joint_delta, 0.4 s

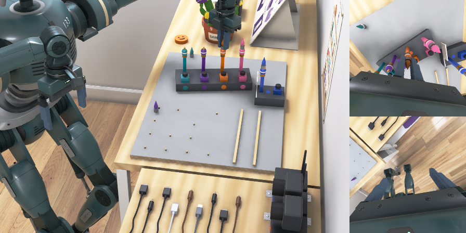R joints 128 50 -101 114 -60 97 -116, 368 -194 1089, 0 0 -100, 0 -100 0, 110. L joints 40 88 -31 91 -91 100 84, 370 549 954, -1 0 -100, 99 -14 -1, 15. Torso joints 343. Base. Camera 1330 -985 1967, -49 64 -59, 80 60 -1

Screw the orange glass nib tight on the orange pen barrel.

L494502504502501499008494 B500500500
